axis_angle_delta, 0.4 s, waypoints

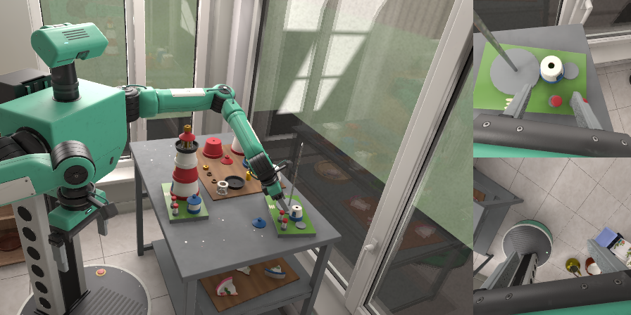R 413 -359 357, 0 0 -100, 0 -100 0, 110. L 712 371 102, 51 25 -82, 44 -90 1, 64. Base. Camera 874 -804 945, -27 83 -50, 93 36 11

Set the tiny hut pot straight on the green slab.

right position: 0.0 0.0 0.0; rotation: -0.17 -0.98 0.03 0.1
left position: 4.3 2.8 0.4; rotation: 0.19 -0.29 0.94 9.1
base: 0.0 0.0 0.0
